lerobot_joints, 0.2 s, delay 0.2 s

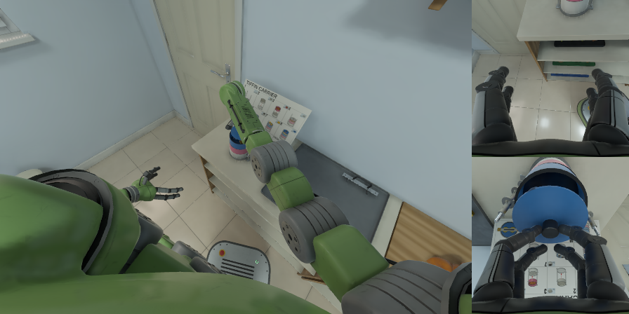R joints -33 54 24 19 15 -105 3, 677 97 188, 31 -16 -94, 46 89 0, 24, tips 18 -20 147, 18 20 146, -18 13 145, -18 -13 145. L joints 73 -63 83 78 88 -120 36, 330 375 133, 69 -24 -68, -44 -89 -12, 126, tips 18 74 147, 18 -74 147, -18 -74 147, -18 74 147. Torso joints 753. Base. Camera 103 17 768, 55 12 -83, 21 -98 0
{"right_j1.pos": -32.9, "right_j2.pos": 53.9, "right_j3.pos": 24.3, "right_j4.pos": 19.3, "right_j5.pos": 15.4, "right_j6.pos": -105.2, "right_j7.pos": 2.9, "right_grip.pos": 19, "right_thumb_x.pos": 18.3, "right_thumb_y.pos": -19.6, "right_thumb_z.pos": 147.0, "right_index_x.pos": 18.4, "right_index_y.pos": 20.0, "right_index_z.pos": 146.4, "right_middle_x.pos": -18.4, "right_middle_y.pos": 13.2, "right_middle_z.pos": 144.9, "right_ring_x.pos": -18.4, "right_ring_y.pos": -13.2, "right_ring_z.pos": 144.9, "left_j1.pos": 72.6, "left_j2.pos": -63.1, "left_j3.pos": 83.4, "left_j4.pos": 78.0, "left_j5.pos": 88.4, "left_j6.pos": -120.0, "left_j7.pos": 35.6, "left_grip.pos": 100, "left_thumb_x.pos": 18.4, "left_thumb_y.pos": 74.0, "left_thumb_z.pos": 146.6, "left_index_x.pos": 18.4, "left_index_y.pos": -74.1, "left_index_z.pos": 146.5, "left_middle_x.pos": -18.4, "left_middle_y.pos": -74.1, "left_middle_z.pos": 146.5, "left_ring_x.pos": -18.4, "left_ring_y.pos": 74.1, "left_ring_z.pos": 146.5, "t1.pos": 752.6, "forward.pos": 0.0, "left.pos": 0.0, "turn_left.pos": 0.0}

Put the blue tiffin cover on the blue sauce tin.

{"right_j1.pos": -34.0, "right_j2.pos": 50.2, "right_j3.pos": 27.5, "right_j4.pos": 20.7, "right_j5.pos": 15.5, "right_j6.pos": -106.3, "right_j7.pos": 4.3, "right_grip.pos": 7, "right_thumb_x.pos": 18.3, "right_thumb_y.pos": -13.0, "right_thumb_z.pos": 144.9, "right_index_x.pos": 18.4, "right_index_y.pos": 10.3, "right_index_z.pos": 143.5, "right_middle_x.pos": -18.4, "right_middle_y.pos": 9.8, "right_middle_z.pos": 144.0, "right_ring_x.pos": -18.4, "right_ring_y.pos": -9.7, "right_ring_z.pos": 143.8, "left_j1.pos": 72.6, "left_j2.pos": -63.1, "left_j3.pos": 83.4, "left_j4.pos": 78.0, "left_j5.pos": 88.4, "left_j6.pos": -120.0, "left_j7.pos": 35.6, "left_grip.pos": 100, "left_thumb_x.pos": 18.4, "left_thumb_y.pos": 74.0, "left_thumb_z.pos": 146.6, "left_index_x.pos": 18.4, "left_index_y.pos": -74.1, "left_index_z.pos": 146.5, "left_middle_x.pos": -18.4, "left_middle_y.pos": -74.1, "left_middle_z.pos": 146.5, "left_ring_x.pos": -18.4, "left_ring_y.pos": 74.1, "left_ring_z.pos": 146.5, "t1.pos": 752.7, "forward.pos": 0.0, "left.pos": 0.0, "turn_left.pos": 0.0}
